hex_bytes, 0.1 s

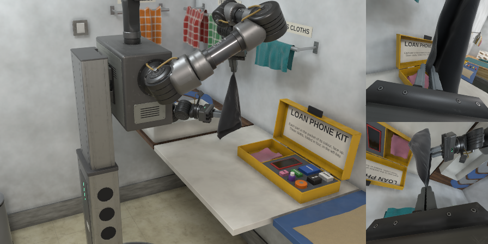R 217 448 1617, 19 87 47, -93 1 36, 2. L 205 672 1655, 95 -2 -32, -32 0 -95, 10. Base. Camera 1648, 0 39 92, 100 -1 0

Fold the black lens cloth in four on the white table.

800800800800800800FFF800800800800800800FF6800800800
